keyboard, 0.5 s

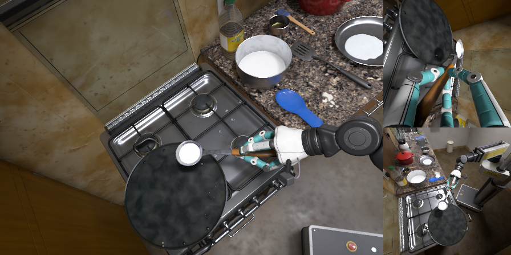R 39 604 228, -83 54 12, -26 -57 77, 12, tips 0 -15 146, 9 4 146, -15 7 146. Camera 809, -15 88 45, 99 17 0

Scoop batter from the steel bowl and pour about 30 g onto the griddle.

> a50 f42 s47 k5 q5 l12 x12 middle -1 1 1
